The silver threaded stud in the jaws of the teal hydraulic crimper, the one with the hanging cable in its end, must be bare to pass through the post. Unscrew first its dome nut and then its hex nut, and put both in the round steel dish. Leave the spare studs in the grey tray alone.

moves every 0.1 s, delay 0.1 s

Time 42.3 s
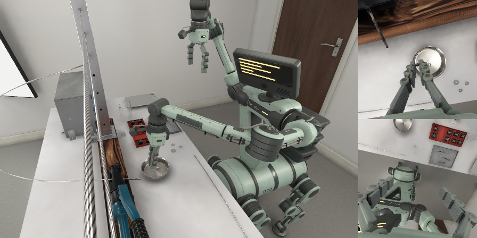C531 R518570473500600500462500593116e544541547 L474643406489599497463498593009e557590369

L498512511501500493500
L499508503501500497500
hold
L500500500
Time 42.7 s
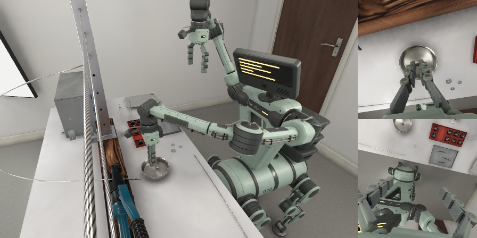C531 R518570473500600500462500593116e544541547 L472648413500600500463500593009e550593378

hold
hold
L498505499
L496511498e498501502
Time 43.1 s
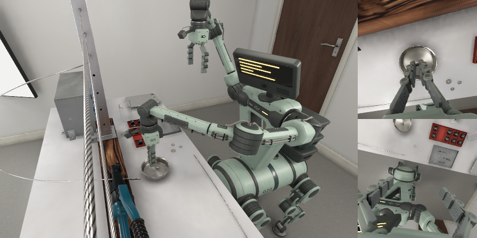C531 R518570473500600500462500593116e544541547 L472648413500600500463500593009e550593378

L497516499e498503501
L498516499e498507499
L499513499
L499508500
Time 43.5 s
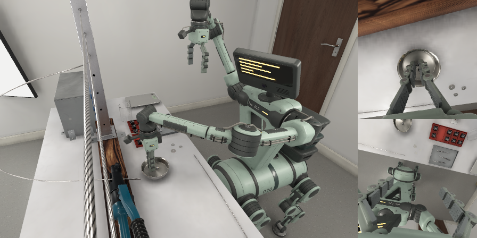C531 R518570473500600500462500593116e544541547 L471655412500600500463500593009e549595378

hold
L500501500
hold
hold
L500500500500500500511
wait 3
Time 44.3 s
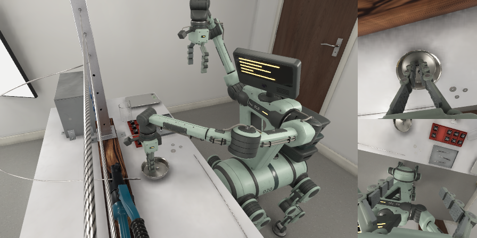C531 R518570473500600500462500593116e544541547 L471656412500600500463500593009e549597378

hold
hold
L500495500
L501487500
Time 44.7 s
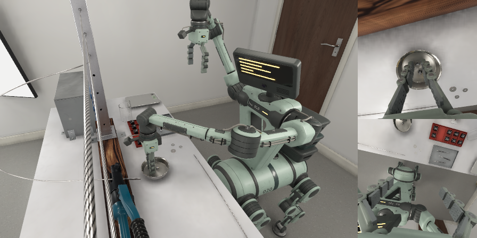C531 R518570473500600500462500593116e544541547 L471656412500600500463500593020e549597378

L502477501500500500530
L503467502
L506461503
L510461504
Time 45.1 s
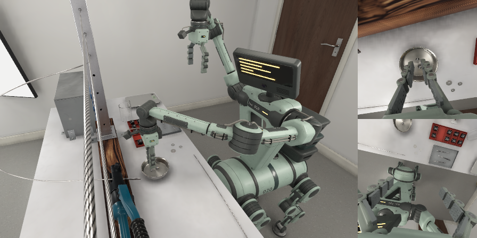C531 R518570473500600500462500593116e544541547 L472646413500600500463500593020e549592378

L513465506
L515471507
L514479506
L510487504
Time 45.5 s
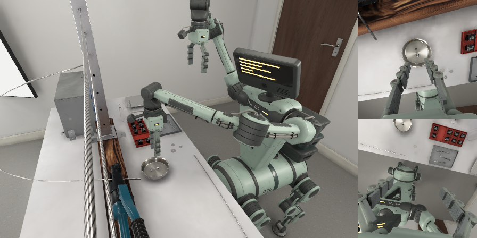C531 R518570473500600500462500593116e544541547 L477631415499600500463500593048e553585378

L506494502
L502499501
hold
hold
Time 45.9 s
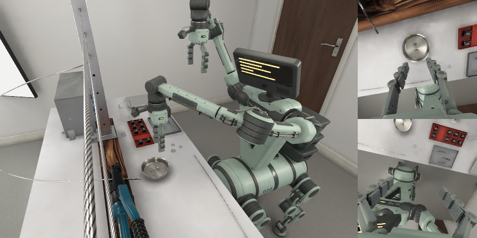C531 R518570473500600500462500593116e544541547 L480627416500600500463500593050e554583377

L500500500
hold
hold
hold
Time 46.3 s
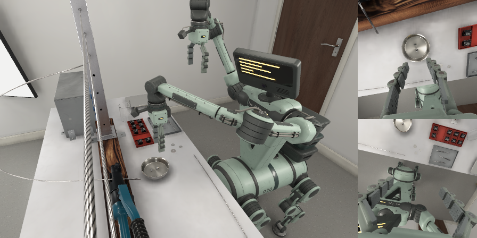C531 R518570473500600500462500593116e544541547 L480627416500600500463500593050e554583377

hold
hold
hold
hold
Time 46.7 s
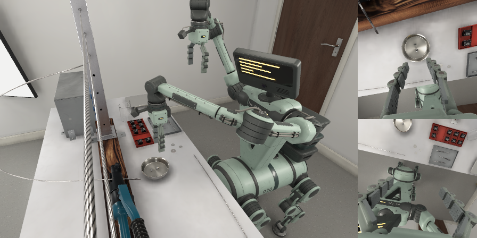C531 R518570473500600500462500593116e544541547 L480627416500600500463500593050e554583377

done
